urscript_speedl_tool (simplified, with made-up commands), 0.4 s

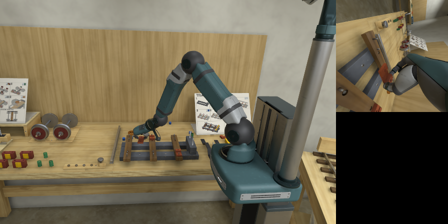R -130 664 1250, 2 79 61, -100 0 3, 14, tips 15 28 124, 16 68 125, 6 45 62. Base. Camera 781, 1 37 93, 100 -4 0

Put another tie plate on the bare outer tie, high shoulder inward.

speedl(in_tool([0.039, 0.042, -0.016, -0.05, 0.03, -0.07]), a=5)
rq_move(255)
set_thumb([0.000, 0.000, 0.000])
set_index([0.000, 0.000, 0.000])
set_middle([0.000, 0.000, 0.000])
set_base([0.000, 0.000, 0.002])
